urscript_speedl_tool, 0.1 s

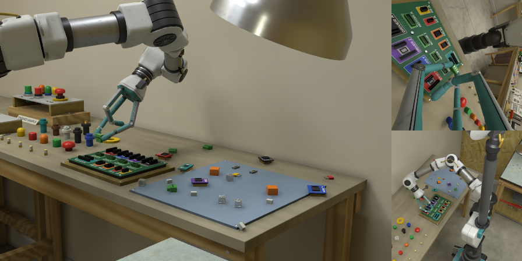R -270 337 1440, -52 70 -49, -85 -42 31, 41, tips 0 -17 199, -38 -22 123, -17 11 200. Base. Camera 418, 0 22 98, 100 -2 0

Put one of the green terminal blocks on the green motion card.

speedl(in_tool([-0.043, -0.019, 0.041, 0.01, 0.01, 0.03]), a=5)
rq_move(216)
set_thumb([0.000, 0.000, 0.000])
set_index([0.000, 0.000, 0.000])
set_middle([0.000, 0.000, 0.000])
set_base([0.000, 0.000, 0.00])
